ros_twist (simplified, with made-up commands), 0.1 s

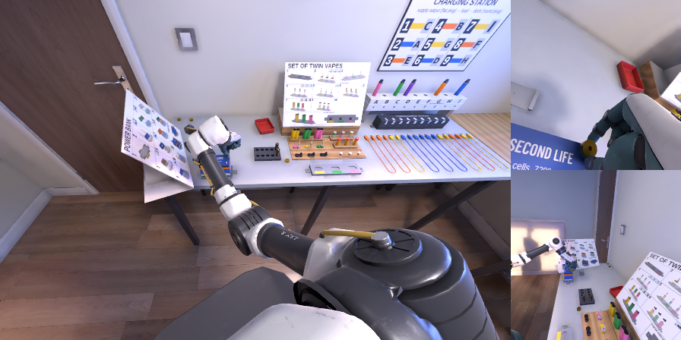R 614 -256 102, 0 -1 -100, 71 -70 0, 5, tips 10 33 125, 18 60 125, 7 45 69, -10 41 62, -21 40 57. Base. Head -32 47. Camera 77 -46 646, 55 -36 -75, -53 -85 2

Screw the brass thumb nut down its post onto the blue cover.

twist: {linear: {x: 0.000, y: 0.000, z: 0.000}, angular: {x: 0.00, y: 0.00, z: 0.00}}
gripper: {position: 0.000}
thumb: {thumb_x: 0.008, thumb_y: 0.010, thumb_z: -0.003}
index: {index_x: 0.000, index_y: 0.000, index_z: 0.000}
middle: {middle_x: 0.000, middle_y: 0.000, middle_z: 0.000}
ring: {ring_x: 0.000, ring_y: 0.000, ring_z: 0.000}
little: {little_x: 0.000, little_y: 0.000, little_z: 0.000}
cmd_vel: {linear: {x: 0.000, y: 0.000}, angular: {z: 0.00}}
head: {pan: 0.00, tilt: 0.00}
